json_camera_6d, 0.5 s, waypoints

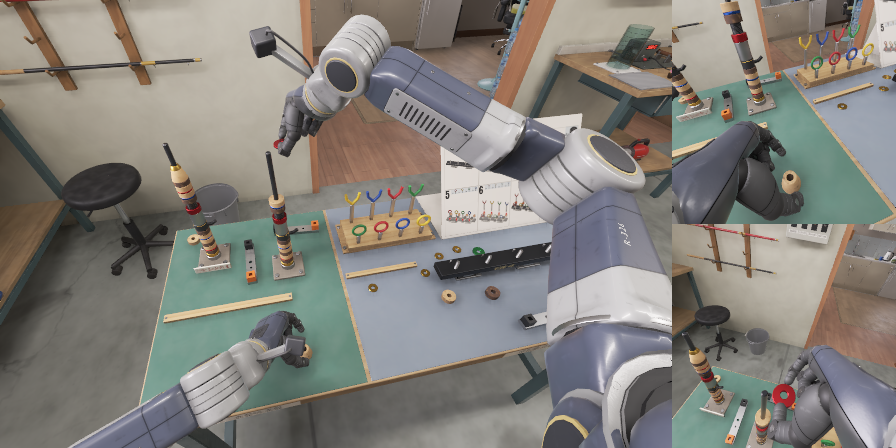R -100 -142 556, -46 66 59, -12 -70 70, 16, tips 17 25 107, 17 67 108, 6 45 63, -10 43 56, -22 42 51. L -69 239 610, 46 56 69, 20 69 -69, 34, tips 15 -13 125, 15 -81 126, 6 -44 74, -10 -40 66, -21 -39 59. Base. Head -12 45. Camera 651, 0 -70 -71
{"right": {"position": [-0.100, -0.142, 0.556], "rotation": [-0.878, -0.256, -0.404, -0.117, -0.704, 0.701], "gripper": 0.016, "thumb": [0.017, 0.025, 0.107], "index": [0.017, 0.067, 0.108], "middle": [0.006, 0.045, 0.063], "ring": [-0.010, 0.043, 0.056], "little": [-0.022, 0.042, 0.051]}, "left": {"position": [-0.069, 0.239, 0.610], "rotation": [0.864, -0.459, -0.205, 0.203, 0.692, -0.693], "gripper": 0.034, "thumb": [0.015, -0.013, 0.125], "index": [0.015, -0.081, 0.126], "middle": [0.006, -0.044, 0.074], "ring": [-0.010, -0.040, 0.066], "little": [-0.021, -0.039, 0.059]}, "base": [0.000, 0.000, 0.000], "head": [-0.208, 0.787]}

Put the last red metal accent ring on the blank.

{"right": {"position": [-0.123, -0.135, 0.554], "rotation": [-0.878, -0.256, -0.404, -0.117, -0.704, 0.700], "gripper": 0.000, "thumb": [0.016, 0.031, 0.104], "index": [0.018, 0.060, 0.106], "middle": [0.006, 0.045, 0.063], "ring": [-0.010, 0.043, 0.056], "little": [-0.022, 0.042, 0.051]}, "left": {"position": [-0.069, 0.239, 0.610], "rotation": [0.864, -0.459, -0.205, 0.203, 0.692, -0.693], "gripper": 0.034, "thumb": [0.015, -0.013, 0.125], "index": [0.015, -0.081, 0.126], "middle": [0.007, -0.043, 0.074], "ring": [-0.010, -0.040, 0.066], "little": [-0.022, -0.039, 0.060]}, "base": [0.000, 0.000, 0.000], "head": [-0.208, 0.787]}
